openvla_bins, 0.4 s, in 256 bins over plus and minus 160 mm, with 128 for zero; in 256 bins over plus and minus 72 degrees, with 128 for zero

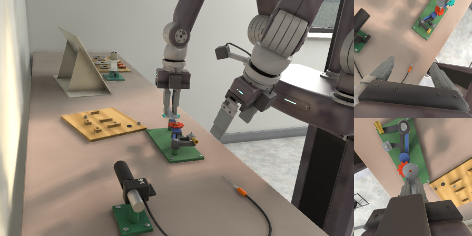R -20 -24 1003, -8 94 34, -98 -1 -21, 15. L 120 11 717, -29 70 65, 69 -32 65, 94. Base. Camera 419, 7 -94 -34

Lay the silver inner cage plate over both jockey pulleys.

134 130 132 128 128 128 0 128 128 128 128 128 128 255 128 128 128
